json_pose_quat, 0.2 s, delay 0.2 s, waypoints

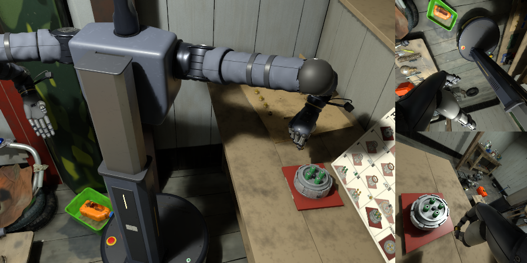R 114 -568 923, 0 0 -100, -89 46 0, 1, tips 15 34 124, 16 56 125, 7 45 63, -10 42 56, -22 42 51. L 11 377 912, -63 -77 -9, -1 -11 99, 96, tips 15 12 123, 21 -106 124, 4 -106 125, -13 -107 122, -28 -104 102. Base. Camera -802 -437 1798, 70 19 -69, 25 -97 -1
{"right": {"position": [0.114, -0.568, 0.923], "rotation": [0.002, -0.521, 0.853, 0.000], "gripper": 0.001, "thumb": [0.015, 0.034, 0.124], "index": [0.016, 0.056, 0.125], "middle": [0.007, 0.045, 0.063], "ring": [-0.010, 0.042, 0.056], "little": [-0.022, 0.042, 0.051]}, "left": {"position": [0.011, 0.377, 0.912], "rotation": [0.629, 0.703, -0.226, -0.244], "gripper": 0.096, "thumb": [0.015, 0.012, 0.123], "index": [0.021, -0.106, 0.124], "middle": [0.004, -0.106, 0.125], "ring": [-0.013, -0.107, 0.122], "little": [-0.028, -0.104, 0.102]}, "base": [0.000, 0.000, 0.000]}

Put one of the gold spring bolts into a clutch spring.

{"right": {"position": [0.040, -0.601, 0.934], "rotation": [0.001, -0.636, 0.772, 0.001], "gripper": 0.000, "thumb": [0.016, 0.045, 0.121], "index": [0.018, 0.046, 0.121], "middle": [0.006, 0.045, 0.062], "little": [-0.021, 0.041, 0.052]}, "left": {"position": [0.012, 0.377, 0.912]}, "base": [0.000, 0.000, 0.001]}
